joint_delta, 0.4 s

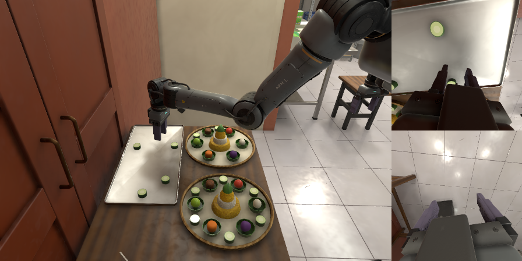R joints 0 0 16 100 -2 -100 -14, 418 -349 851, 0 0 -100, 0 -100 0, 94. L joints 18 20 43 66 -13 -90 24, 425 642 859, 2 5 -100, 85 -53 -1, 43. Torso joints 524. Base. Camera -469 709 1462, 81 -20 -55, -24 -97 0

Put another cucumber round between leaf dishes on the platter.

R500500500499500500500500 L552605481317533612566500 B500500500
